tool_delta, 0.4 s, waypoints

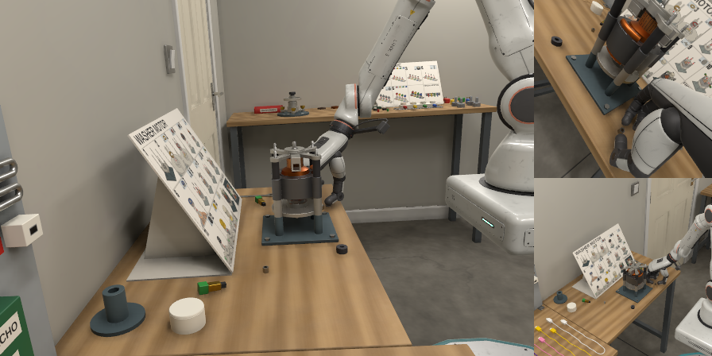R 117 363 1000, 0 100 0, -90 0 -44, 8, tips 25 45 154, 25 88 156, 9 62 105, -14 57 94, -30 55 84. Base. Camera 1165, -2 27 96, 100 6 0

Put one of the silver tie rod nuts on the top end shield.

R500500504500500500501t500499500i500500500m500500500r500500500l500500500 B500500500
